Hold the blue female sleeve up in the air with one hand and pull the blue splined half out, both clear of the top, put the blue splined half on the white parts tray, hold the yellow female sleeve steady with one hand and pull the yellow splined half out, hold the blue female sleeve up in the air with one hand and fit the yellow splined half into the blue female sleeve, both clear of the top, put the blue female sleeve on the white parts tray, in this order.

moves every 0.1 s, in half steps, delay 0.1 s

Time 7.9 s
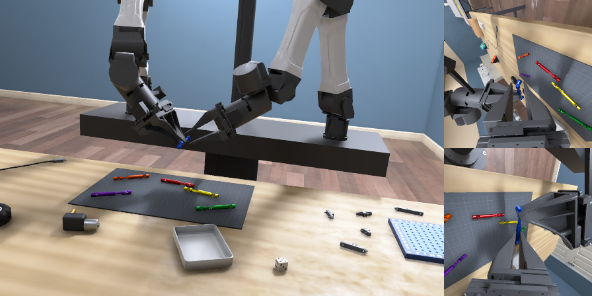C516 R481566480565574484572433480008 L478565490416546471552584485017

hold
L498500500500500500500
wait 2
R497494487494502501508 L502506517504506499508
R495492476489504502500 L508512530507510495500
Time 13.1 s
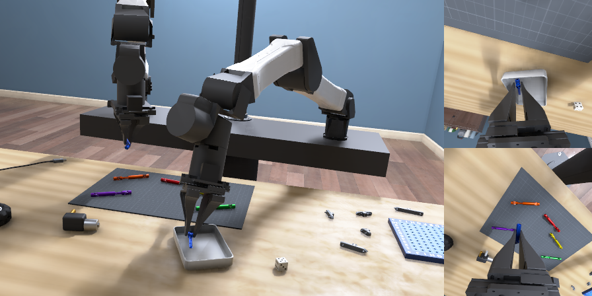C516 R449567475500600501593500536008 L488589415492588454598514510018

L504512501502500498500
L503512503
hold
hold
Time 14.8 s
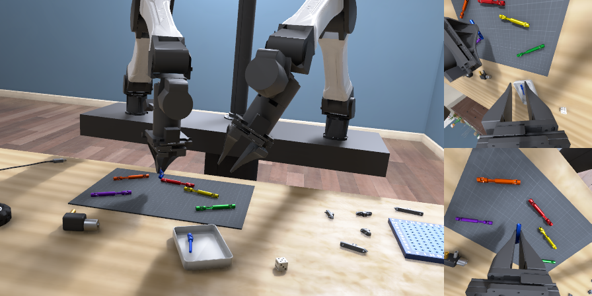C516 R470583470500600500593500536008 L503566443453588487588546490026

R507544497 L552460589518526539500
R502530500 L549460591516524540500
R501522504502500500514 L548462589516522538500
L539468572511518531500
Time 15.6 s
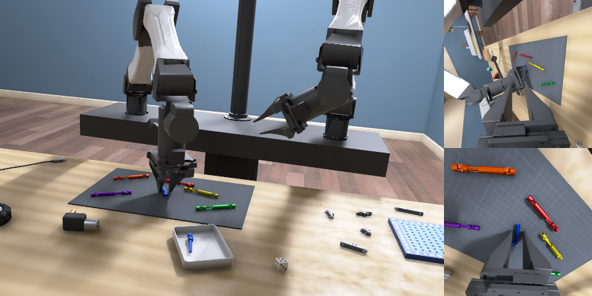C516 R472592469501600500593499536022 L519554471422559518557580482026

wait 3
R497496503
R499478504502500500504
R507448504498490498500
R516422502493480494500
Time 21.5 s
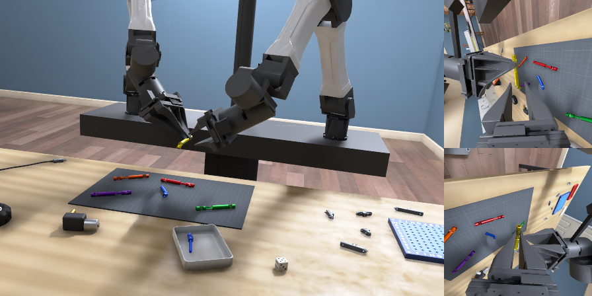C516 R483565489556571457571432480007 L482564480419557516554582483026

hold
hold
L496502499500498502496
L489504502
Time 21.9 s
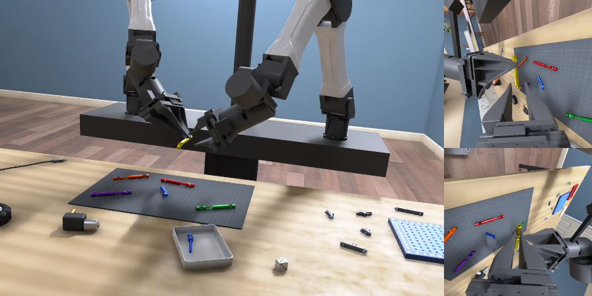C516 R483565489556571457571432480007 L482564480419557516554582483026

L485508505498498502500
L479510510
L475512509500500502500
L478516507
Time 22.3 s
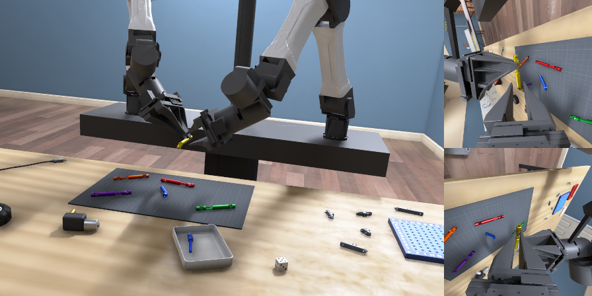C516 R483565489556571457571432480007 L478565481418556514553583482022

L483516504
L489508502
hold
hold
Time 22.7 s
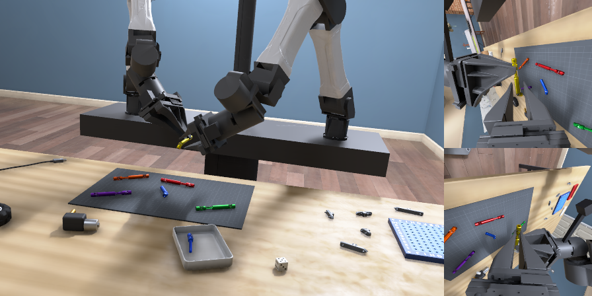C516 R483565489556571457571432480007 L476567482418555515553583482022

L496500499500500500478
hold
hold
hold
hold
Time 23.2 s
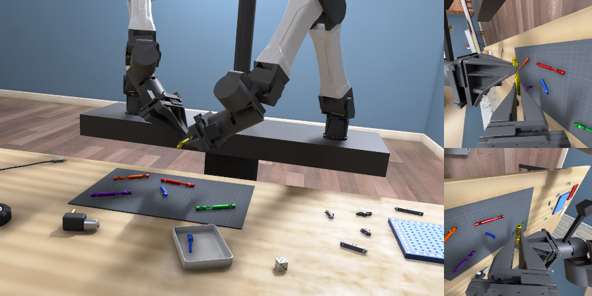C516 R483565489556571457571432480007 L476567481418555515553583482008

hold
R502504517507496497508 L496498489496496501508
R507510534513494497500 L494494480491494502500
R505512540515494497500 L492494480491494504500
R505514542515494497500 L491492477489494504500
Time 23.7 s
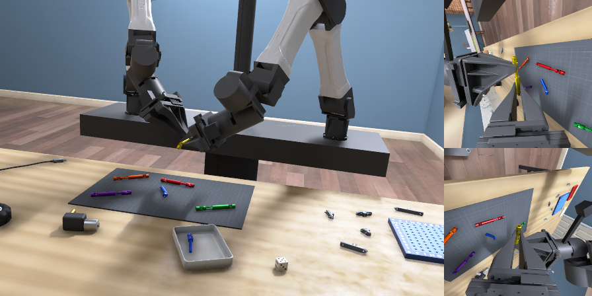C516 R483565490557571458571432481008 L476567481418555514553583483008

R506514544
R506514548
R508512547
R506512544
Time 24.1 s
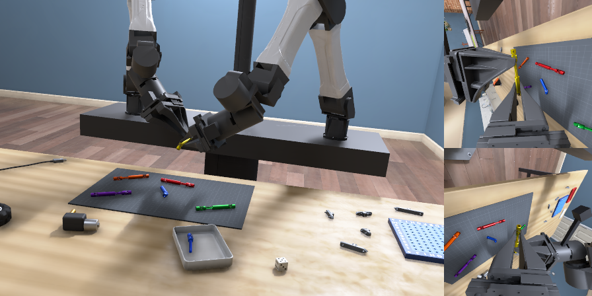C516 R484566493558571460571432480008 L476568480418556513553583482008

R506508536 L494488480
R506500528506498499500 L495488485495498505500
R506496520502500500500 L494490488
R503496513 L495492497497500503500
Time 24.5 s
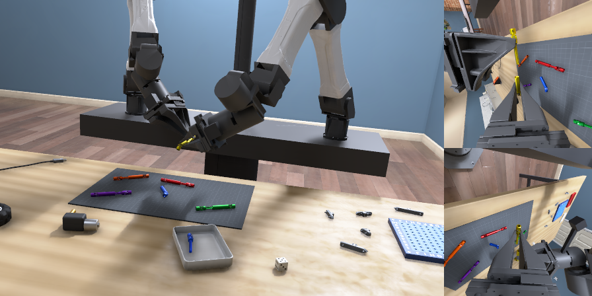C516 R485567498558573463571433479008 L475567479417555511553583482008

R500500508500502500500
R501500504
hold
hold
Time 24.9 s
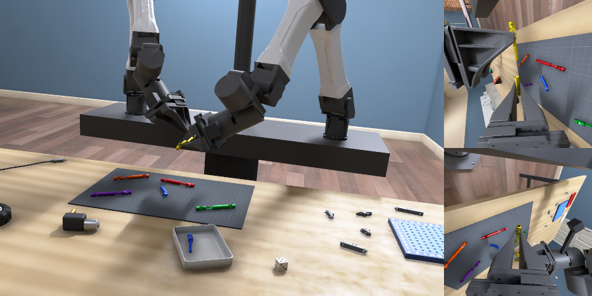C516 R485567499558573463571433478008 L475567479417555511552583481008

R500498500
hold
R500498502498498500490 L498494498500500500490
R485492505 L503498495506496493500
R465486511 L506502493511488486500
R433474518 L513510489521478472500
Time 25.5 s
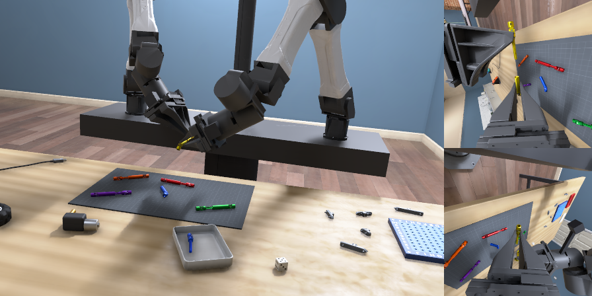C516 R483566500558573463571433479007 L476567479419557511556582485008

R408466525500502500500 L520518484527468461500
R395462530 L522518482530460458500
R390462533500500500500 L524522483530454456500
R393458531498500500500 L526524483527452453500
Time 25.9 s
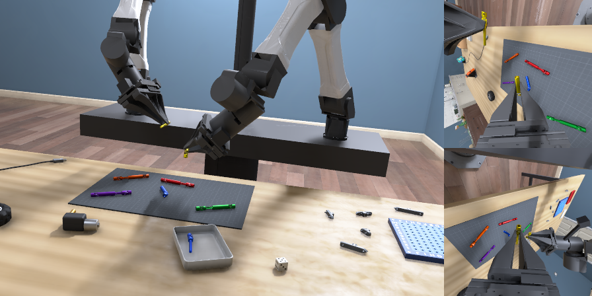C516 R464560504557573462571433478007 L480571477434575507575565514008

R400458527 L529524480523450454500
R420464519 L529522480520448455500
R446474511 L526522483515446458500
R472486506 L524524485511444459500
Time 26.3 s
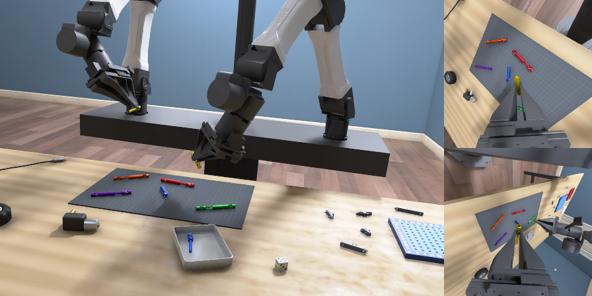C516 R446553509557573461571433479007 L486575473459591502579535550008

L525524487509444459500
L526528485505442460500
L526534483500444461500
L521546486497452469500
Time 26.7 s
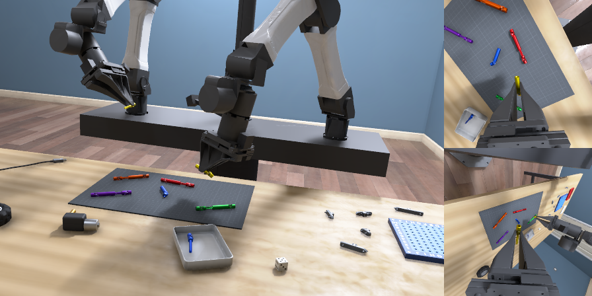C516 R444552509557573461571433479007 L491580471486599496560512579008

R498498498498500500500 L517556487497464477500
L510552494497480487500
L501540496
L498528500
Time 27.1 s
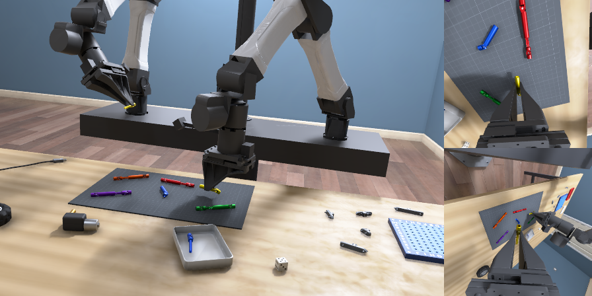C516 R443552509557573461571433479007 L494590469501600493543506590008

L500524502500500498514
hold
hold
hold
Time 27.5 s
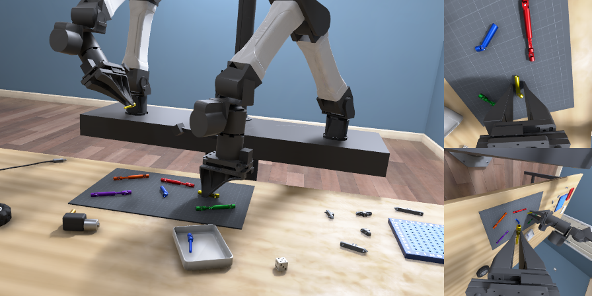C516 R444552509557573461571433479007 L494592468501600492543506590022

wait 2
L502496502
L500480502500502498504
L483458502493514496500
L463440500485530495500
L441440499479546491500
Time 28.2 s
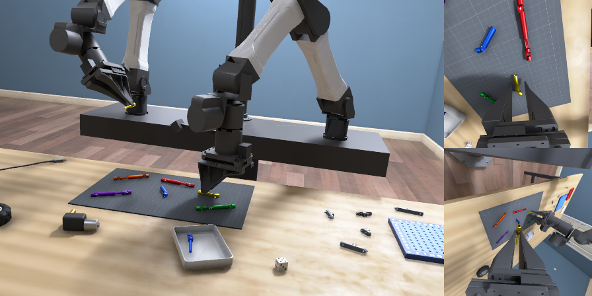C516 R443552509557573461571433479007 L492588469504599491548506587026

L434456500477556485500
L432474503476560478500
L437490508479558475500
L439506509482556471500
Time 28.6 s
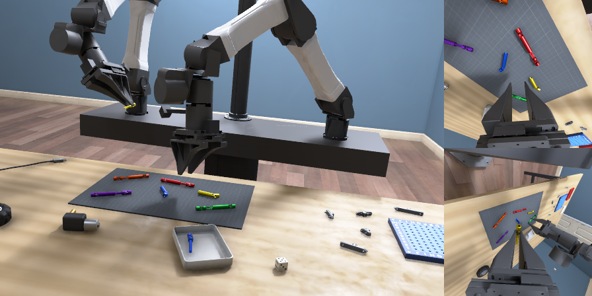C516 R444552509557573461571433479007 L479579469507596473578512562026

L445516508484550472500
L462526506488534479500
L485528505494516488500
L495522505
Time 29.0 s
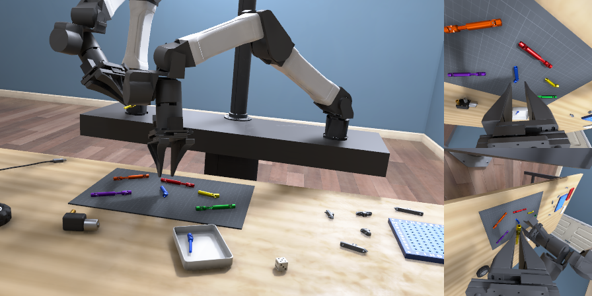C516 R444552509557573461571433479007 L470582469513591461593503536026

R500498498
hold
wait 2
L499514496
L497522493
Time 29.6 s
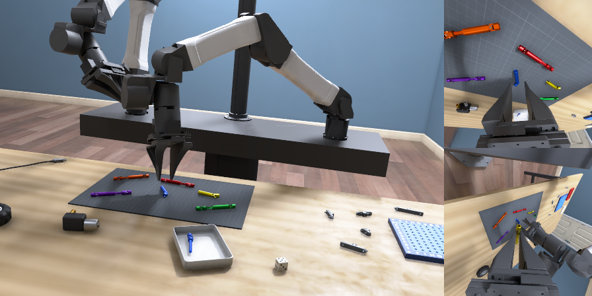C516 R444552509557573461571433479007 L469584470513591460593502535026

L495528493
L497528493500500500494
L499528494
L501526494
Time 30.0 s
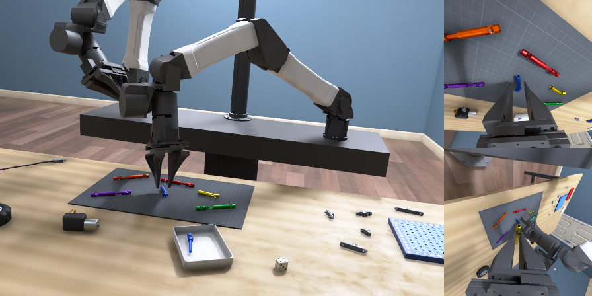C516 R444552509557573461571433479007 L469589469513591461594502535020

L503520497500500498500
hold
hold
L505514497500500498480
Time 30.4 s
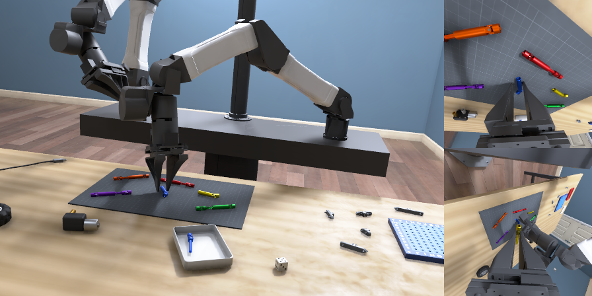C516 R444552509557573461571433479007 L468590469512591460594503535020

hold
hold
hold
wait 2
L501498496
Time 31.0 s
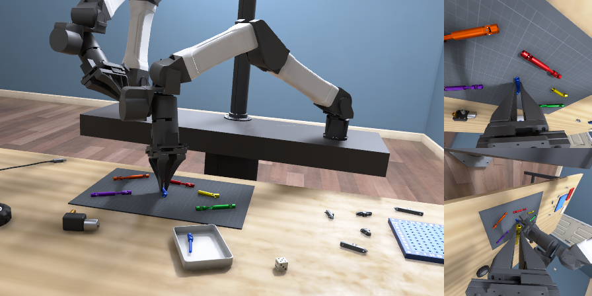C516 R444552509557573461571433479007 L469590469513591461594502535008

R503498497 L502480498500500502500
R516502493498500498500 L505452503503506515500
R535508489499500496500 L506428508505514532500
R565518484497500493500 L507422514505524550500
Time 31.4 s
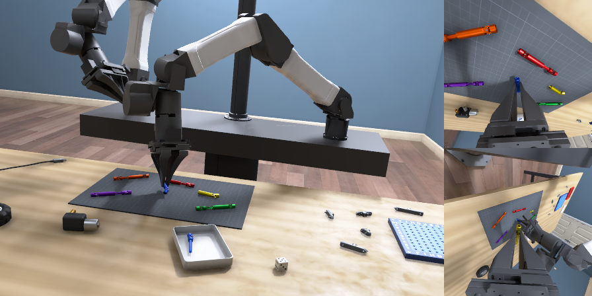C516 R445552508557572461571432479007 L470586470507592462594506532008

R591526477498500491500 L504434519504530562500
R602532474498500489500 L513456525502534564500
R601534471496502489500 L519472527500534564500
R596534472498502489500 L523478528498532563500
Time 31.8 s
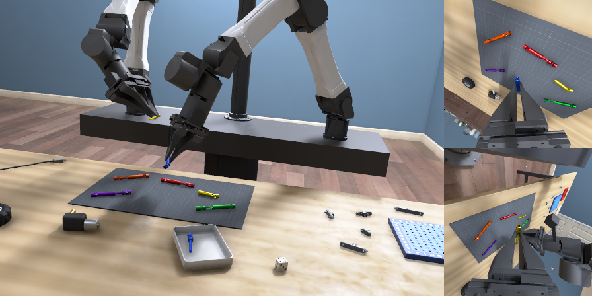C516 R463558504562568459566428480007 L470573473460585466588546514008

R591532477500500492500 L523474528496530565500
R581530477500500492500 L519466527491528566500
R567528476499500494500 L517462526489526565500
R544520477501500496500 L512468521490520553500
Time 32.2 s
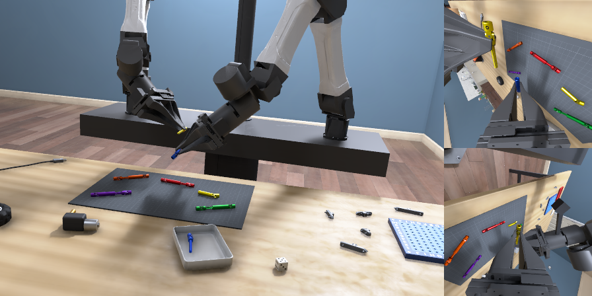C516 R480563498566563458561423481007 L474569478422557475560580496008

R520512482 L511478515494514536500
R507504487 L506490508498508518500
hold
hold
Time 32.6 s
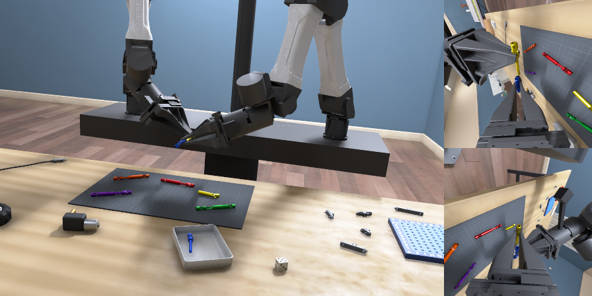C516 R484566495566562458560423480007 L476565480409537480540591488008

L503506503502500500500
hold
R503498497
hold
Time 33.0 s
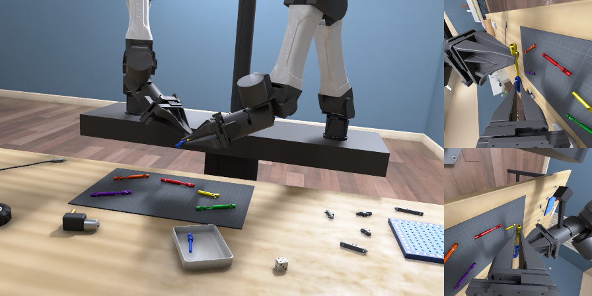C516 R484566495566562458561423480007 L476565480409537480540591488008

hold
R497496495496496501500
R495490493491492504500
R497492495
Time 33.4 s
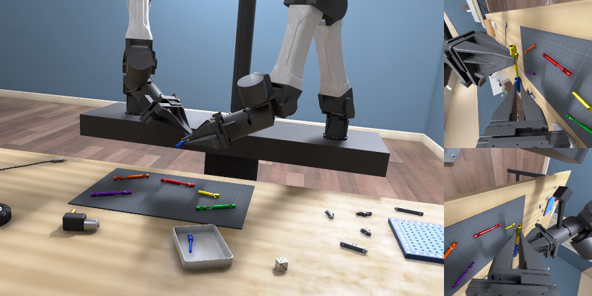C516 R484565495566562458561423483007 L476565480409537480540591488008

hold
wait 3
R498502500
R496506499500500498500
R496506501
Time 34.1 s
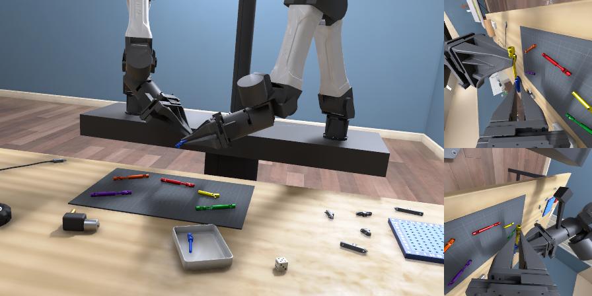C516 R484565494566562458562423486007 L476565480409537480540591488008

hold
hold
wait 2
R498502498500500500508 L502502502500502500508
R497500495500502500500 L501500504500504502500
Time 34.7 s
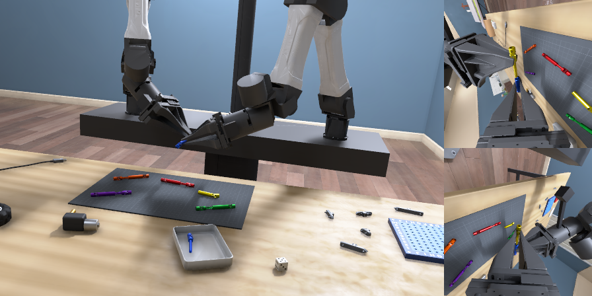C516 R483565494567562458562423485007 L476565480409537480540591488008

R497500493 L501502504
R498498491498502500500 L501502506502504500500
R499496487496502501500 L503504507
R496494481494502501500 L501506513502506498500
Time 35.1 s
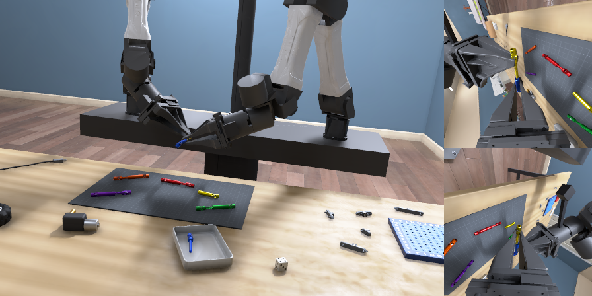C516 R483566494566562458562423484008 L476565481409536481539591487008

R494492474491504502500 L503508515505506497500
R493490468489506502500 L503510521507508497500
R492488463489506504500 L507512524
R491486459487506503500 L506512528507510495500
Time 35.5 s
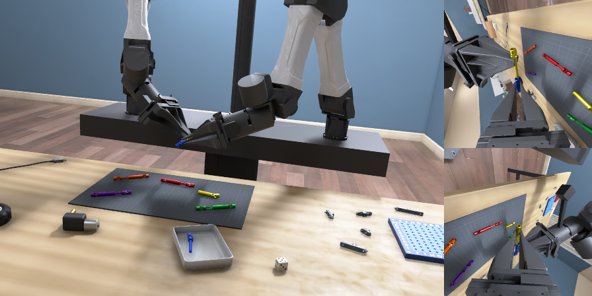C516 R483566493566562458562423484008 L476565481409536482539591486008

R490484461 L506514530509510496500
R490484461485508503500
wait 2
R495488476489506502500 L504510519507508497500
R500492492491504502500 L504506509504504499500
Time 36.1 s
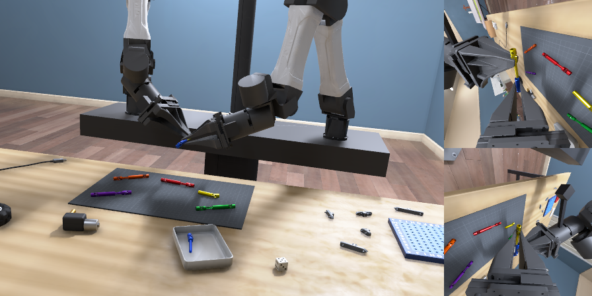C516 R483566493567562459562423484008 L476565481409536481539591486008

R502492492493504503500 L502504509502504498500
R502492490
R503492488494502501500
R501490486 L502506511504504499500
